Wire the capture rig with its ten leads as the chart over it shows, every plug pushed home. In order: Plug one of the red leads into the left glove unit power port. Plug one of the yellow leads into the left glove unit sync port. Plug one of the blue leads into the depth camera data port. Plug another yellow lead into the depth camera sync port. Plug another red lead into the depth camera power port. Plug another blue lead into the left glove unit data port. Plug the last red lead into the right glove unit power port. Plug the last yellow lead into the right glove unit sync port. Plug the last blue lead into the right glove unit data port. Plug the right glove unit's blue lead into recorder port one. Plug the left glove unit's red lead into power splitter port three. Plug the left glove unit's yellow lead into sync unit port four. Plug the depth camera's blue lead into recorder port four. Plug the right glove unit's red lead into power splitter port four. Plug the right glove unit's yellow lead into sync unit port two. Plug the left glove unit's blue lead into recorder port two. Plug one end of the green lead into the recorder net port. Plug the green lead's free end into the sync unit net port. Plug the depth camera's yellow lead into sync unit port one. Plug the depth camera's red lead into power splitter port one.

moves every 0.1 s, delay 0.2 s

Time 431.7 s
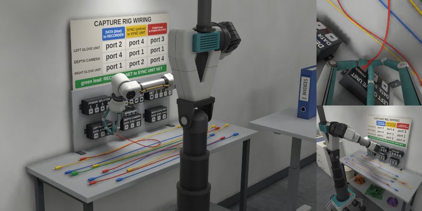C516 R445699826480593531447516416004t500490696i506506696m498506696e547624829

R501499498t500501500i500500501m501500500
Rt500499500i501500500m499500500
R502499497t500499500i501500500m499501500
R503499496t500499499i501500499m499500499
R503497496t500498500i502501500m498501500
R504493495t500498500i503501500
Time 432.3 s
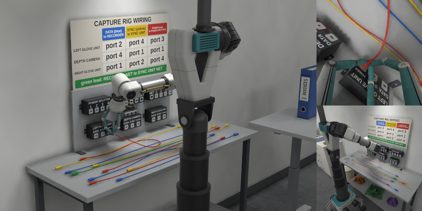C516 R446699825480593531447516416009t500487697i507508697m496508697e547624829

R505489494t500499500
R504490495t500499501i503501501m495502501
Rt500497502i505501502m491502502
Rt500496502i506501502m491502502
Rt500496502i505501502m493501502
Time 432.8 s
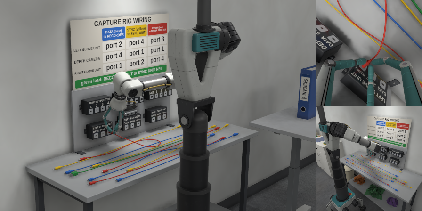C516 R447696824480593531447516416018t500484697i512510697m490510698e549624830

Rm496500501
hold
R504494496t500504500i497497500m504497500e503496504
R511487491500501501500
R522482494500502502500t500505500i496497500m504497500
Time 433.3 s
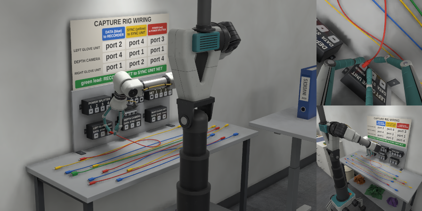C516 R448696824480593531447516416025t500481699i516510699m484510699e549624830

R534482503500504503500t500501500i499500500
R543487517499506505500t500509497i489494496m511493496
R547494527498509508500t500502500i498499500m501500500
R548499535498511509500t500507498i491495497m510495497
R549502539499511509500t500497502i504502502m495503502
